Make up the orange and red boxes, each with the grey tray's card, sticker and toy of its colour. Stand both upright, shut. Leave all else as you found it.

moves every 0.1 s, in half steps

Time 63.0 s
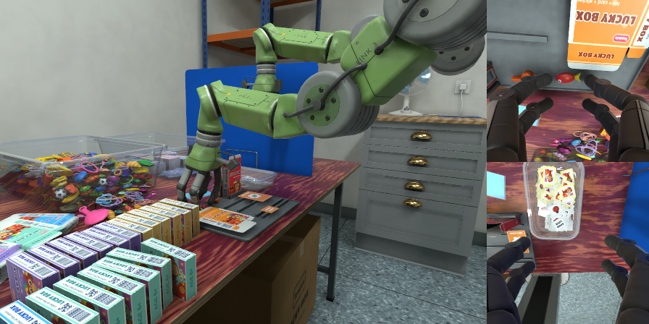C512 R520518486500600500552500585093t518445647i518555647m482555647r482445647e583462442 L475562425482598510451500413038t518527647i518473647m482473646r482528646e538502362

Lt500495500i500505500m500504500
Lt500495500i500505500m500505500r500496500
Lt500495500i500505500m500503500r500497500
Lt500498499i500504499m500503499r500498499
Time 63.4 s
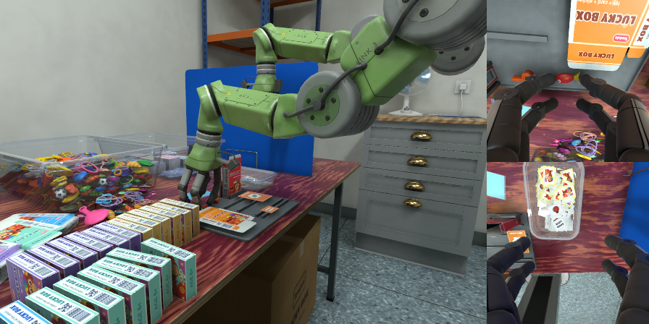C512 R520518486500600500552500585093t518445647i518555647m482555647r482445647e583462442 L474562425482598510451500413029t518522647i518477647m482480646r482520646e538502362

hold
hold
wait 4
L500494500
L500486500
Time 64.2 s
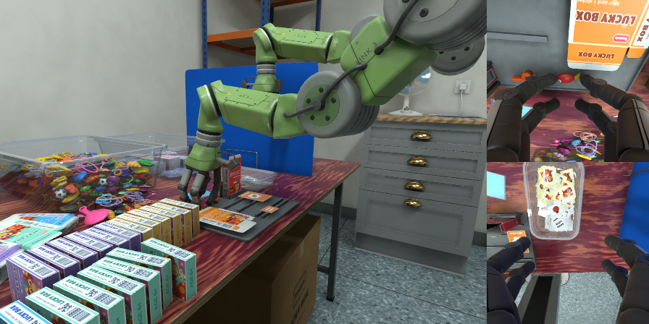C512 R520518486500600500552500585093t518445647i518555647m482555647r482445647e583462442 L474562425482598510451500413029t518523646i518478647m482482645r482518645e538502363

L502466498
L504446498502500502500
L508424500504500506500
L516410502508502514500
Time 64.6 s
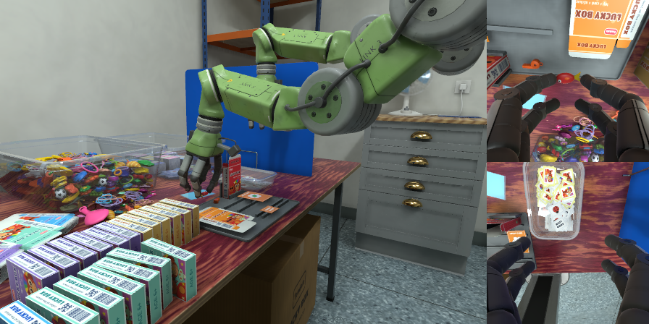C512 R519518486500600500552500585093t518445647i518555647m482555647r482445647e583462442 L475551426480597512451500413029t518523646i518478647m482482645r482518645e539501362

L530406507515504526500
L544410513523506539500
L553422523529506551500
L557438533535504559500
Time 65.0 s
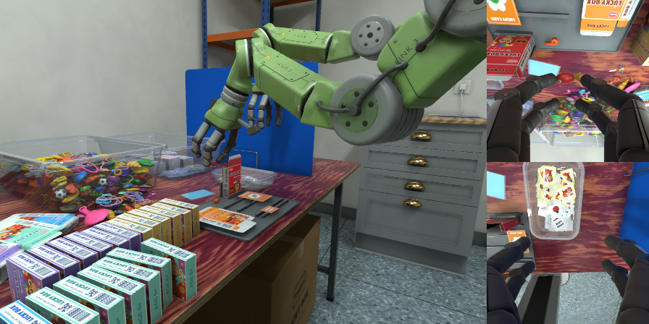C512 R520518486500600500552500585093t518445647i518555647m482555647r482445647e583462442 L482533429456586527448500414029t518523646i518478647m482482645r482518645e552504352

L555456547538502563500
L551470557540500565500
L544486561540500567500
L541502559538502565500
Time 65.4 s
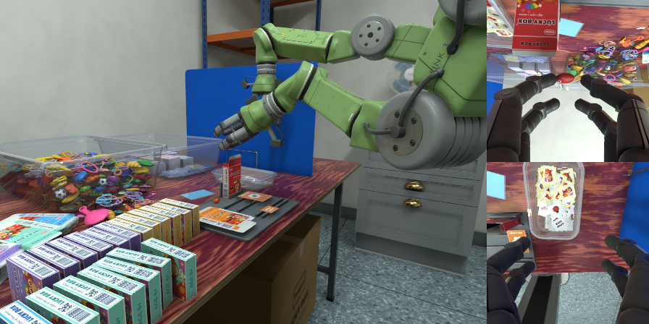C512 R520518486500600500552500585093t518445647i518555647m482555647r482445647e583462442 L492525441424548545449500414029t518523646i518478647m482482645r482518645e561510340

L533520551535504555500
L523532541527504543500
L513532524517504526500
L508522510510504514500
